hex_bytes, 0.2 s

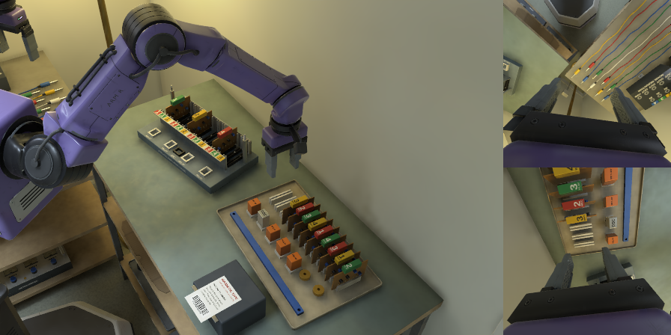R 77 870 911, 0 100 0, -87 0 -49, 55. L -628 752 1237, 0 100 0, -92 0 40, 94. Base. Camera 1018, 0 69 72, 100 0 0

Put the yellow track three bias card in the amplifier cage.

9877AC8C17FC7EE8176B0800800800800800800000800800800
